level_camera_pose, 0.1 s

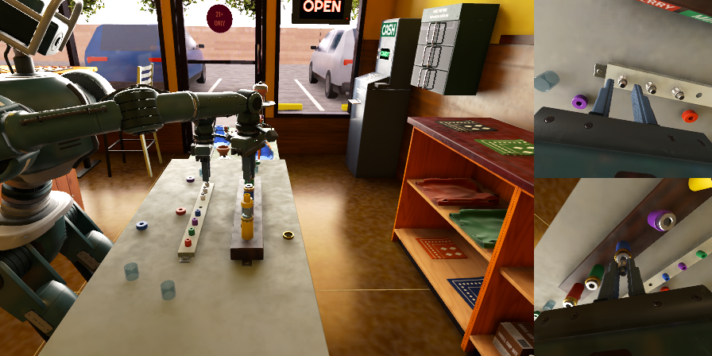R -47 371 883, 0 100 0, -47 0 -88, 13. L -203 450 1055, 0 100 0, 3 0 -100, 29. Base. Camera 506, 1 40 92, 100 -2 0
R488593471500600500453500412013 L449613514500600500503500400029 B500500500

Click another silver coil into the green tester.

R488595471501600500453500412000 L449618514
